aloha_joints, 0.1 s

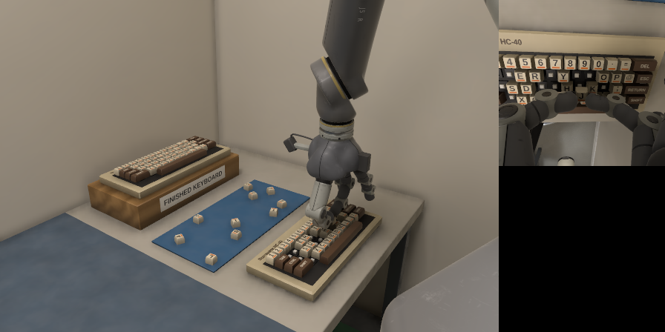R joints -1 32 -19 121 7 31 35, 503 -139 58, 3 -7 -100, 33 -94 7, 9, tips 0 -18 158, 30 112 167, 0 14 160, -30 112 167. Torso joints 812. Camera -16 405 497, 76 -51 -41, -56 -83 0
[-0.022, 0.556, -0.335, 2.117, 0.130, 0.534, 0.603, 0.06, 0.000, -0.018, 0.158, 0.030, 0.112, 0.167, 0.000, 0.014, 0.160, -0.030, 0.112, 0.167, 0.812]

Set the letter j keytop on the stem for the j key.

[-0.017, 0.571, -0.328, 2.114, 0.136, 0.523, 0.600, 0.00, 0.000, -0.017, 0.157, 0.030, 0.112, 0.166, 0.000, 0.012, 0.158, -0.030, 0.112, 0.166, 0.812]
